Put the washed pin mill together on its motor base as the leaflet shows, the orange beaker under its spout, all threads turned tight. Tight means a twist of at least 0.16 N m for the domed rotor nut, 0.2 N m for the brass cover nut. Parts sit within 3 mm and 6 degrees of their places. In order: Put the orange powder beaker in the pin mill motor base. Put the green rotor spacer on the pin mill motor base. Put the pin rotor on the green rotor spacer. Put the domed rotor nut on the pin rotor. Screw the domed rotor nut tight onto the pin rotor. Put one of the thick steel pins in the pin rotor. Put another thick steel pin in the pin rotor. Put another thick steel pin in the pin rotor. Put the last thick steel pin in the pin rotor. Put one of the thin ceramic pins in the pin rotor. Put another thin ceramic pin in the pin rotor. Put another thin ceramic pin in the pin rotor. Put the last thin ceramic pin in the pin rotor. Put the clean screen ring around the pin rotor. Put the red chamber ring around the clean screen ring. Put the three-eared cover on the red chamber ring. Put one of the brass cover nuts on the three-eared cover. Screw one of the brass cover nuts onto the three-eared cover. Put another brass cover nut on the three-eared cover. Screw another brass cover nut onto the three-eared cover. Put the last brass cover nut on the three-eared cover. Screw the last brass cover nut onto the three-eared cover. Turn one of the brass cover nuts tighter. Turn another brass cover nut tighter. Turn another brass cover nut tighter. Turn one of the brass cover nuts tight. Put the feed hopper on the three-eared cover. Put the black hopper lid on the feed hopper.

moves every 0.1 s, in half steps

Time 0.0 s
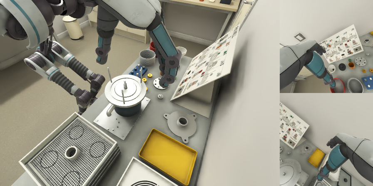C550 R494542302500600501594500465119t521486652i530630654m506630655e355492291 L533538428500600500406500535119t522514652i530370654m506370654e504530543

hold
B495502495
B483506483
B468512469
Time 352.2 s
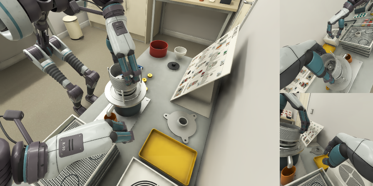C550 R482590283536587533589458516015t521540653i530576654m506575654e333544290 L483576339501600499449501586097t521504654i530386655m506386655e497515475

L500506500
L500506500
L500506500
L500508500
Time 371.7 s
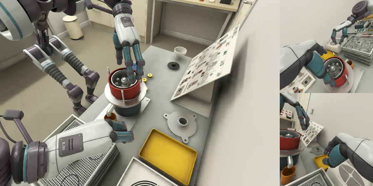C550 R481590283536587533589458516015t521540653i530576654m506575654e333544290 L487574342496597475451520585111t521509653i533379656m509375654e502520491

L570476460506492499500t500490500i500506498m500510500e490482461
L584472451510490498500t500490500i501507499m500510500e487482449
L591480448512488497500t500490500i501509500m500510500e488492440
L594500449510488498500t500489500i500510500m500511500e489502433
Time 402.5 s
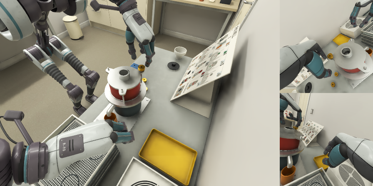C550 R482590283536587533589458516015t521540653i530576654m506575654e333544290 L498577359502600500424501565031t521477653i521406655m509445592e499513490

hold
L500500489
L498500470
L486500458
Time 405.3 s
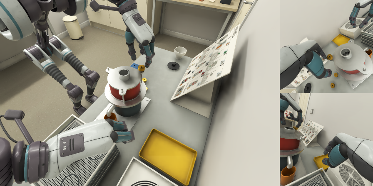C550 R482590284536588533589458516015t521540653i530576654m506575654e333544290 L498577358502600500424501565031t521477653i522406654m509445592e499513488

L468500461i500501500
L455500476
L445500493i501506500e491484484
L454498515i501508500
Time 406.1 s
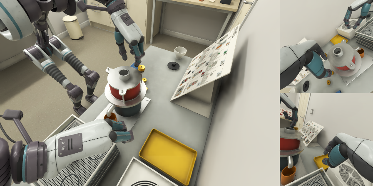C550 R481590284536587533589458516015t521540653i530576654m506575654e333544290 L490577359502600499424502565028t521478653i522412654m509445592e498511488

L553502506i499494500
L542500495i498492501
L522502495
Li500499500
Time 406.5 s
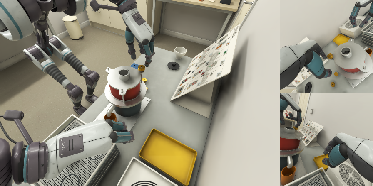C550 R482590283536587533589458516015t521540653i530576654m506575654e333544290 L498577359502600500424501565031t521477653i521406655m509445592e499513490

Li500502500
hold
Li500501500
L502500499
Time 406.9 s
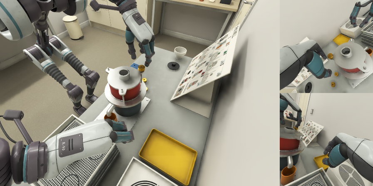C550 R481590283536587533589458516015t521540653i530576654m506575654e333544290 L498577359502600500424502565031t521477653i521407655m509445592e499513490

L500488500
L502474504t500498500i500503500
L511466517500502500500t500499500i500502500
L523472534500504500500t501496499i501505499m500500499e500494541
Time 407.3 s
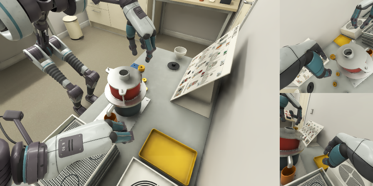C550 R481590283536587533589458516015t521540653i530576654m506575654e333544290 L499573361502600500425502566029t521476653i522408655m509445592e499512492

L533504551500506500500t500499500i500502500m500500501e507510562
L536542563501508502500i500501500e513530571
L527578558501510502500t500497500i500504500m500500499e517546565
L515594546499510503500t500499500i500501500m499500500e516554548
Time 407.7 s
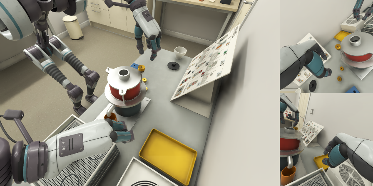C550 R482590284536587533589458516015t521540653i530576654m506575654e333544290 L506582373501600500429501570024t522474653i522412655m509445592e501517505

L501602532499510503500t500499500i500501500e515554535
L494600527500510500500i500498500m500500501e514554527
L492590523500510500500e510544518
L492580523501508502500
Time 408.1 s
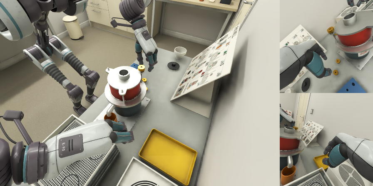C550 R481590283536587533589458516015t521540653i530576654m506575654e333544290 L505603379501600500434501575025t522474653i522411655m509445593e504527512

L495560519
L498542516
L500522511
L500508504
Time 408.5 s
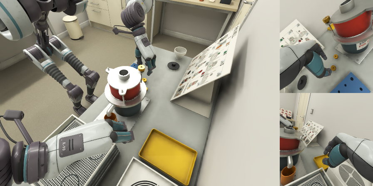C550 R482590283536587533589458516015t521540653i530576654m506575654e333544290 L505610382500600500435500576025t522474653i522411655m509445593e505533514

hold
hold
L500518500
L500538500e504518494
L500556500500498500500e507522491
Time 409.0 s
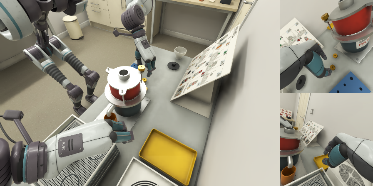C550 R481590283536587533589458516015t521540653i530576654m506575654e333544290 L504614382500600500435500576025t522474653i522411655m509445593e505535514

Re499500498 L501558497e506528489
L501552497e506532493
L500542500e504526494
L501530502e502516495
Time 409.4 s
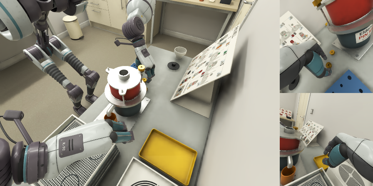C550 R482590283536587533589458516015t521540653i530576654m506575654e333544290 L505625381500600500434500575025t522474653i522411655m509445593e506541512

L500520500t500499500i500502500e502510499
L500510500t500495500i500505500e501502502
L500502500497502499500t500492500i501508500
L500500500500504500500t500490500i501510500
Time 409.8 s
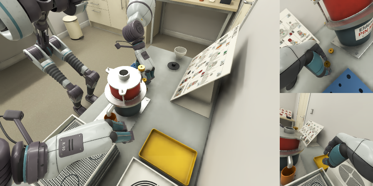C550 R481590283536587533589458516015t521540653i530576654m506575654e333544290 L505628381501600499435501576018t522469653i523415655m509445593e506542512

L500500500500502500500t500490500i501510500
Lt500492500i501505500
Lt500501499i500501499
Lt501498498i501505498m500500498
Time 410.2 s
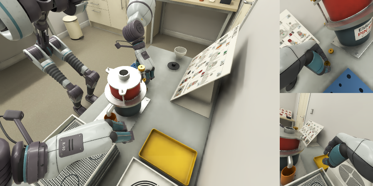C550 R481590283536587533589458516015t521540653i530576654m506575654e333544290 L505628381501600499435501576010t521463654i523421655m509445593e506542512

Lt501494498i501509498m500501496
Lt501492498i501508498
Lt500491498i501508498m500500496
L500498500i501508498m500500496
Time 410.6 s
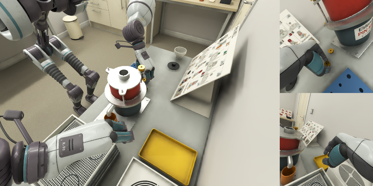C550 R481590283536587533589458516015t521540653i530576654m506575654e333544290 L505628381501600499435501576009t522464653i524423655m509446589e506542512

L500486500m500500496
L500468500t501491498m500500496
L498440496
L496418491500498500500m500500496e492454497
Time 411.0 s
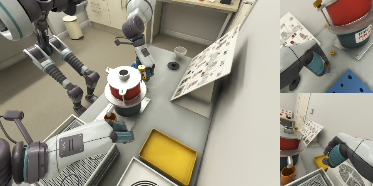C550 R482590283536587533589458516015t521540653i530576654m506575654e333544290 L505621381501600499435501576009t521464653i523423655m509446584e506539513

L493402483e490442487
L489394474500496500500m500500497e489438479
L487394469501494502500m500499498e488442472
L486392462500494500500e487442464
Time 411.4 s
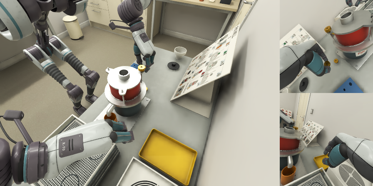C550 R481590283536587533589458516015t521540653i530576654m506575654e333544290 L503600377500600499433501574009t521464653i523423655m509445580e504527510

L484394457502494499500e486442456
L482398451502494499500e484444448
L478404444500492500500e482446442
L477408436500494500500e479448435
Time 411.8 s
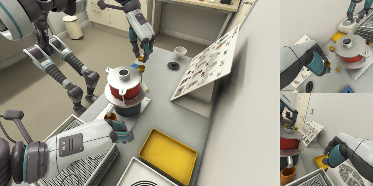C550 R481590283536587533589458516015t521540653i530576654m506575654e333544290 L499578367500600499429501571010t521464653i523423655m509445579e501515500

L474416428500494500500e477452425
L473426420500494500500e476460417
L469440411500494500500e472464408
L466456404500494500500e468472399
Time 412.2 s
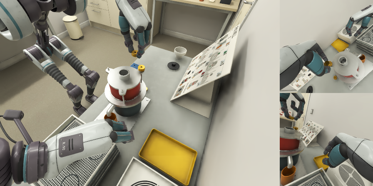C550 R481590283536588533589458516015t521540653i530576654m506575654e333544290 L493563350500600500427500568009t521464653i523423655m509445579e495506482

L465476397499494498500e465482393
L464500396499494498500e473512390
L468526405499494498500e486544400
L475546420e488548416
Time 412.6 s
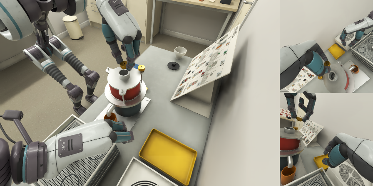C550 R481590283536587533589458516015t521540653i530576654m506575654e333544290 L485561329500600500424500564009t521464653i523423655m509445579e490508460

L484554446497498499500t502492499m500499499e492536445
L490552472e496522469
L496540491
L500528500
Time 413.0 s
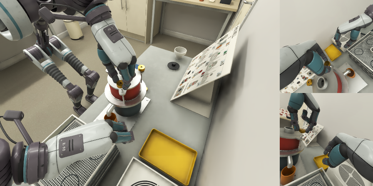C550 R482590283536587533589458516015t521540653i530576654m506575654e333544290 L483572321500600500423500564010t522464653i523423655m509444578e488514451

L501516502
hold
L500500500
hold
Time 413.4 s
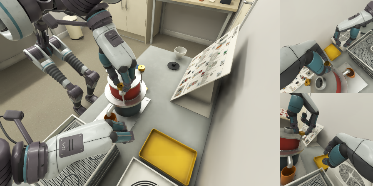C550 R482590283536587533589458516015t521540653i530576654m506575654e333544290 L483574321501600499423501564010t522464653i523423655m509444578e489515451

hold
hold
L502500499
L502502499
L502504499
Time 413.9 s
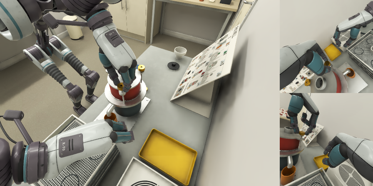C550 R482590283536587533589458516015t521540653i530576654m506575654e333544290 L483574321501600499423501564010t522464653i523423655m509444578e489515451

L502506499
L500506500
L500506500
L500506500
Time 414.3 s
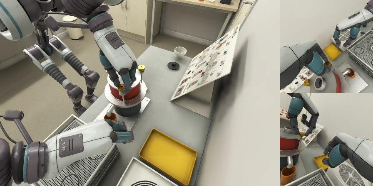C550 R482590283536587533589458516015t521540653i530576654m506575654e333544290 L483575321501600499423501564010t522464653i523423655m509444578e489516451

L500506500
L500508500
L500510500
L500510500
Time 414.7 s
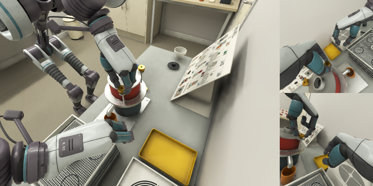C550 R481590283536587533589458516015t521540653i530576654m506575654e333544290 L483577321501600499423501564010t522464653i523423655m509444578e490517451

L500506500
L500500500
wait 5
L500500500500502500500i501507498
L500500500500504500500t500496499i500503499
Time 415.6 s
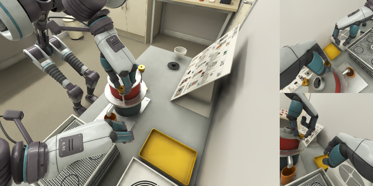C550 R481590283536587533589458516015t521540653i530576654m506575654e333544290 L483577321501600499424501564010t522464653i523422655m509444578e490517451

L500500500500502500500t500501500i500499500
L500500500500498500500
L500500500500500500500t500501500
Lt500501500i500499500
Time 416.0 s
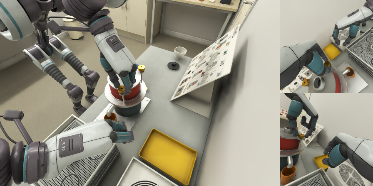C550 R481590283536587533589458516015t521540653i530576654m506575654e333544290 L483577321501600499424501565013t522465653i523421655m509444578e490517451

L500500500500502500500t500502500i500498500
Lt500506500i499494500m500501502
Lt500508500i499491500m500501507
Lt500510500i499489500
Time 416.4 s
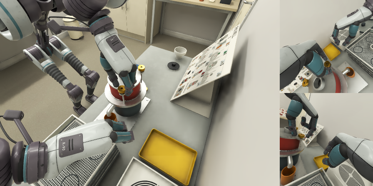C550 R481590283536587533589458516015t521540653i530576654m506575654e333544290 L483577321501600499424501565023t522472653i522413655m509445583e490517452

Li499492500m500500507
L495500504m500500507
L483496516m500501506
L470494517m500501504
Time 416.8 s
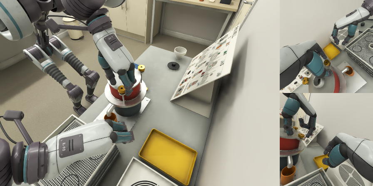C550 R482590283536587533589458516015t521540653i530576654m506575654e333544290 L481577323501600499424501565031t522477653i522407655m509446591e490517452

L467496505
L463500494
L454502498e488486488
L455502512i501508499
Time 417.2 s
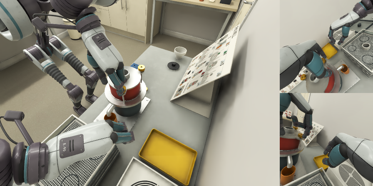C550 R482590283536587533589458516015t521540653i530576654m506575654e333544290 L473577323501600499424501565033t522478653i522403655m509446592e489515451

L475500534i501509499
L505498543i500503500
L532500539i500499500
L545502524i499497500
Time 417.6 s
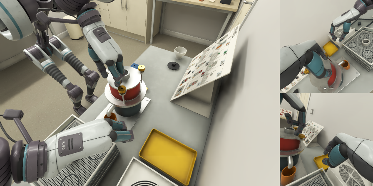C550 R481590284536587533589458516015t521540653i530576654m506575654e333544290 L475576331501600499424501565028t522478653i523412654m509446592e491515457

L553504508i499495501e512506523
L545502488i498492501e503506503
L523502466i499492501e492504475
L494502455i500498500e485506461
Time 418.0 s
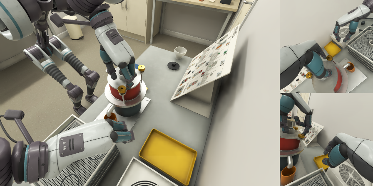C550 R482590284536588533589458516015t521540653i530576654m506575654e333544290 L482577329500600499424500565031t522478653i521405655m509446592e492516458

L471500458i500501500e479496457
L457500475
L447498492i501505500
L453500513i501507499
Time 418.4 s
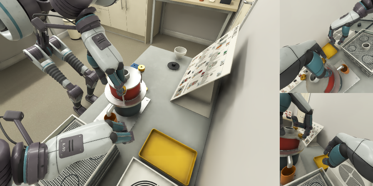C550 R481590283536587533589458516015t521540653i530576654m506575654e333544290 L473577322500600499424501565032t522478653i522404655m509446592e489515451

L475500534i501508499
L505500543i500502500
L532500539i500499500e518498542
L546500526i499497500e515500535
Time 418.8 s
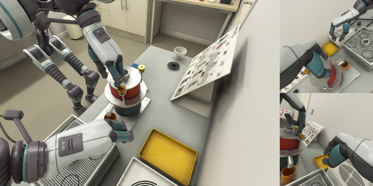C550 R481590284536587533589458516015t521540653i530576654m506575654e333544290 L473577330501600499424501565028t522478653i523412654m509446592e491514457

L554502510i499494501e512506523
L547502487i498492501e505512502
L525502466i499493501e493506479
L493502457i500499500
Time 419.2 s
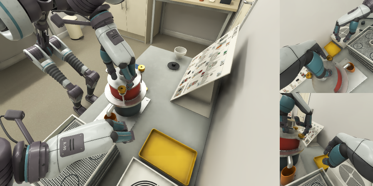C550 R482590283536588533589458516015t521540653i530576654m506575654e333544290 L482577327500600499424500565032t522478653i521405655m509446592e492516458

L470498461i500501500
L456498473
L447498492i501505500
L453500513i501508499e496490500
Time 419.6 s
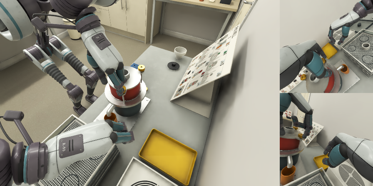C550 R482590283536587533589458516015t521540653i530576654m506575654e333544290 L473577323500600499424501565033t522478653i522403655m509446592e489516451

L475500534i501509499e506486524
L505500543i500503500e514490538
L530500539i500499500
L546502526i499496500
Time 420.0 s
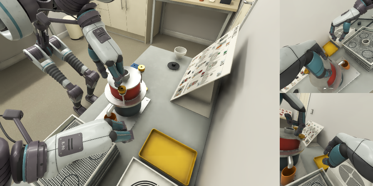C550 R481589284536587533589458516015t521540653i530576654m506575654e333544290 L474577331501600499424501565028t522478653i522412654m509446592e491514457

L553502508i499495500
L546500496i499492501
L525502494i499492501
Li500499500
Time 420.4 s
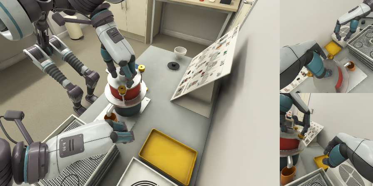C550 R482590283536587533589458516015t521540653i530576654m506575654e333544290 L482577331500600500424500565031t522478653i521405655m509446592e493516460

L500498500
Li500502500
L501500491
L497502473e488498472
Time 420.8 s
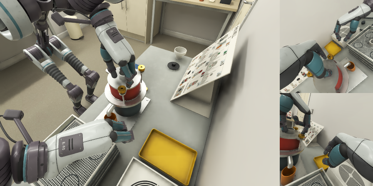C550 R481590284536587533589458516015t521540653i530576654m506575654e333544290 L482576330500600499424501565031t522478653i522407655m509446592e493516459

L487502460e484500461
L470500461e480496458
L456500473e481492465
L444498491
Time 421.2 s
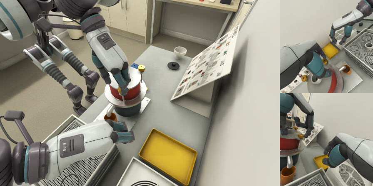C550 R482590283536587533589458516015t521540653i530576654m506575654e333544290 L476577322501600500424501565034t522478653i521401655m509446592e489515452

L451498512i501507500
L475498534i501508499
L507500543
L532502539i500499500
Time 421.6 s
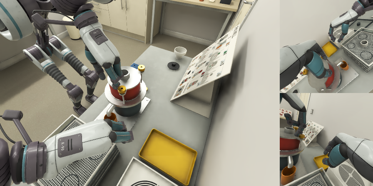C550 R481590283536587533589458516015t521540653i530576654m506575654e333544290 L472577328501600499424501565029t522478653i522410654m509446592e490514455

L546502526e515500535
L554502510i498494501
L545500488i498491501
L523502466i499492501
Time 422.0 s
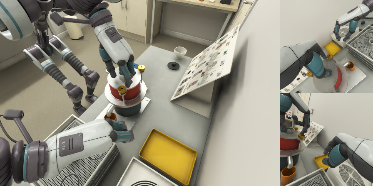C550 R482590284536588533589458516015t521540653i530576654m506575654e333544290 L482577330500600499424501565031t522478653i521406655m509446592e493515460

L495502457i500499500
L470500461
L457498475i500503500e481492467
L447498492e485486480
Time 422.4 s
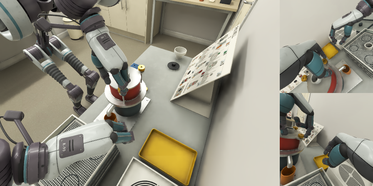C550 R482590283536587533589458516015t521540653i530576654m506575654e333544290 L476577322500600500424501565034t522478653i521401655m509446592e490516452

L453498513i501507499e494484501
L475500534i501509499
L505500543i500503500
L530500539i500499500
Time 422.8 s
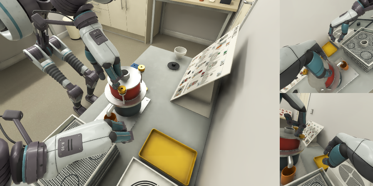C550 R481590283536587533589458516015t521540653i530576654m506575654e333544290 L472577328501600499424501565029t522478653i522410654m509446592e490514455

L546500526
L554502510i499495500e512506523
L545502488i499492501e503506503
L523502466i499492501e493506479
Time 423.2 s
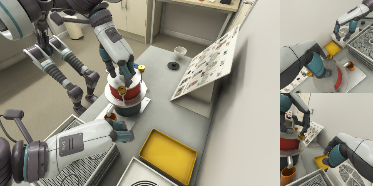C550 R482590284536588533589458516015t521540653i530576654m506575654e333544290 L482577330500600499424501565031t522478653i522406655m509446592e493515460

L495502457i500499500e486506462
L472498460e480496458
L456498473
L447498492i501505500
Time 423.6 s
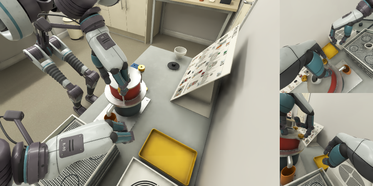C550 R482590283536587533589458516015t521540653i530576654m506575654e333544290 L476577322500600500424501565033t522478653i521401655m509446592e489515452

L453500513i501507500
L475500534i500508500
L505500543i500502500e516496539
L530500539i500499500e518498542
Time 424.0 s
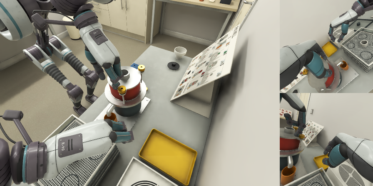C550 R481590283536587533589458516015t521540653i530576654m506575654e333544290 L472577329501600499424501565029t522478653i522411655m509446592e490514455

L546500526e515500535
L554502510i499495500
L547500498i498492501
L525502494i499493501
